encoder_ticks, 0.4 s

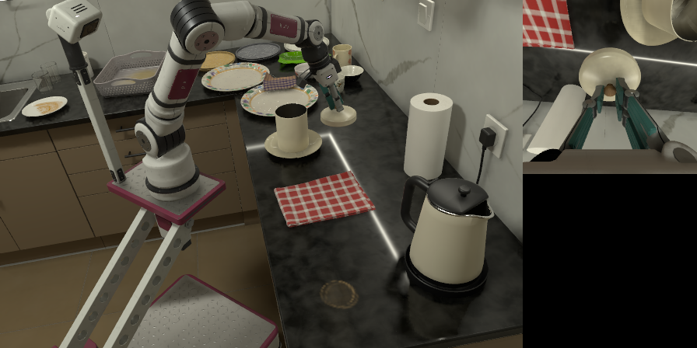R joints -84 -33 -107 108 -47 49 35, 682 -354 195, 27 -21 -94, 61 79 0, 19. Torso joints 399. Camera -383 -950 816, 61 54 -58, 60 -79 -11
1089,1676,831,3276,1518,2602,2443,19,399

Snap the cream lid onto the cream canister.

1177,1757,985,3356,1599,2604,2411,0,399
